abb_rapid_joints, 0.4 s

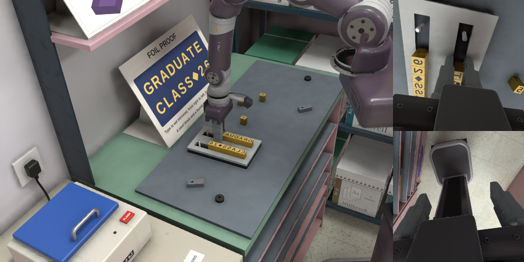R joints -27 -4 29 139 0 17 27, 237 -98 1153, 0 0 -100, 0 -100 0, 94. L joints 66 61 21 90 0 7 -2, 212 529 909, 0 1 -100, 89 -45 0, 17. Torso joints 912. Base. Camera -892 524 1783, 79 6 -61, 2 -100 -7
T_ROB_R: MoveAbsJ [-26.9,-4.4,28.6,138.6,0.0,17.3,26.9], vmax, fine, tool0;
T_ROB_R: g_MoveTo 94.0;
T_ROB_L: MoveAbsJ [65.9,61.4,21.2,90.3,-0.4,6.5,-2.2], vmax, fine, tool0;
T_ROB_L: g_MoveTo 17.1;
Set_torso [912.3];
Set_base [0.0,0.0,0.0];

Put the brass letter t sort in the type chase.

T_ROB_L: MoveAbsJ [65.9,61.5,21.2,90.2,-0.5,6.5,-2.0], vmax, fine, tool0;
T_ROB_L: g_MoveTo 30.1;
